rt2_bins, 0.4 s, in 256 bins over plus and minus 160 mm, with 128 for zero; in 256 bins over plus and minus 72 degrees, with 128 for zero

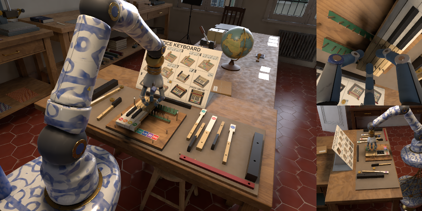R 529 7 82, 0 3 -100, 0 100 3, 31, tips 0 -22 147, 21 12 147, -20 13 147. Base. Camera -172 -371 585, 75 37 -55, 47 -88 5

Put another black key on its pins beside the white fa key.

0 109 76 151 127 128 128 208 128 129 128 126 127 128 129 127 128 128 128 128
